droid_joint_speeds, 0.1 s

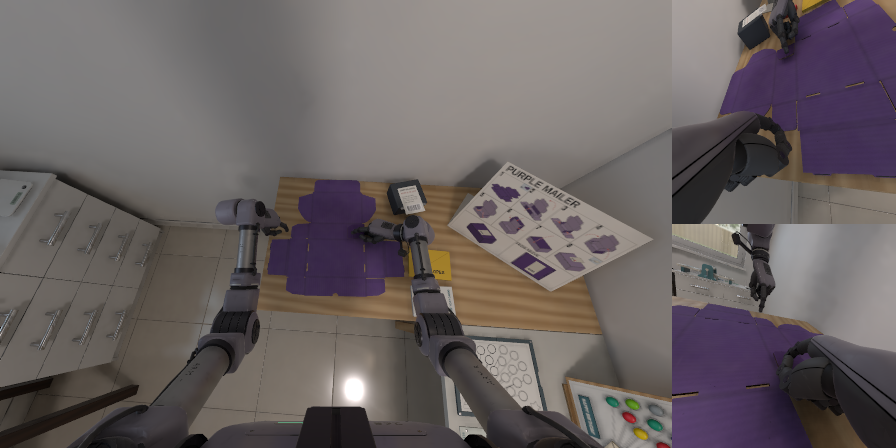R joints 16 3 66 58 -73 -62, 478 -122 -1, -16 39 -91, 59 77 23, 0, tips 33 78 95, 26 111 121, 5 40 64, -11 37 59, -27 36 54. L joints 17 2 81 20 -88 -60, 492 250 48, -14 24 -96, -47 84 28, 0, tips 33 -78 95, 26 -110 121, 5 -41 64, -11 -38 59, -27 -36 54. Torso joints 569. Base. Head 0 69. Camera 216 0 856, 36 0 -93, 0 -100 0

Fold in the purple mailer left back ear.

[0.06, -0.01, -0.19, 0.03, 0.07, -0.12, 1.00, 0.000, 0.000, 0.000, 0.000, 0.012, -0.006, 0.000, 0.000, 0.000, 0.000, 0.000, 0.000, 0.000, 0.000, 0.000, 0.02, -0.01, -0.23, 0.00, 0.20, -0.11, 1.00, 0.000, 0.000, 0.000, 0.000, 0.000, 0.000, 0.000, 0.000, 0.000, 0.000, 0.000, 0.000, 0.000, 0.000, 0.000, -0.001, 0.000, 0.000, 0.00, 0.00, 0.00]
